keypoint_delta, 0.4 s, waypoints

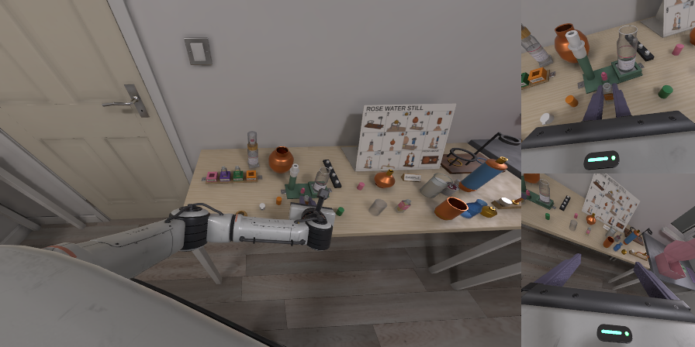R 573 285 -2, 27 55 79, 91 -41 -2, 128. L 174 552 395, 14 59 80, 98 0 -17, 21. Base. Head 20 46. Camera 1341, 0 72 70, 100 0 0

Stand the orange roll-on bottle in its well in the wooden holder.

R500500500 L474461472480501503520501496 B500500500
